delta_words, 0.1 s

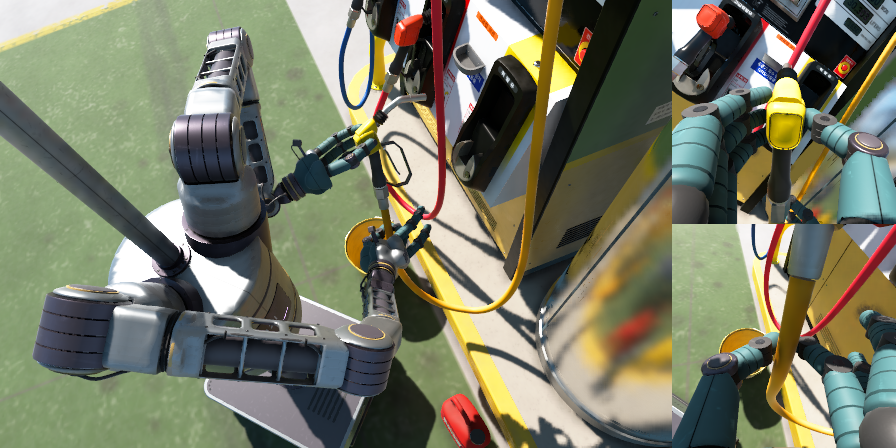R -52 1426 739, 10 52 85, 96 -26 5, 0, tips 0 -15 232, 37 124 232, 0 6 234, -37 124 232. L -98 1132 887, 88 -15 45, 29 -58 -76, 48, tips 0 41 231, 37 -29 234, 0 -35 235, -37 -30 235. Camera 2184, -14 87 47, 99 16 0

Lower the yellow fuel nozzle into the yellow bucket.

R left 20 down 4 near 16 tipnear 3 ccw 5 tipleft 2t500523489i500500500m500469482r500501500 L left 24 down 16 away 27 tipnear 8 ccw 3 tipleft 2 close 15t500478493i500511497m500513496r500514496
